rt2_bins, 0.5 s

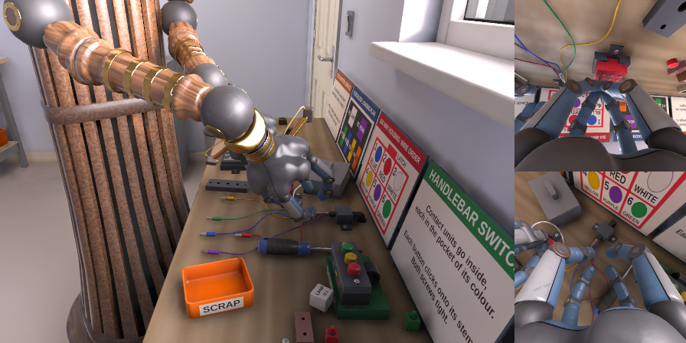R 591 197 907, -2 65 -76, 72 -51 -46, 36, tips 0 -28 179, 28 0 179, 0 28 179, -28 0 179. L 451 244 892, 26 53 -80, -88 -22 -43, 5, tips 0 12 179, 13 0 179, 0 -12 179, -12 0 179. Base. Camera 1070 -254 1275, -75 51 -43, 57 82 -1

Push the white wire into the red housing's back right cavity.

0 128 128 128 128 128 128 208 128 128 128 128 128 128 128 128 128 128 128 128 128 127 130 100 145 127 255 128 123 126 120 127 125 129 132 127 132 130 127 128 128 128
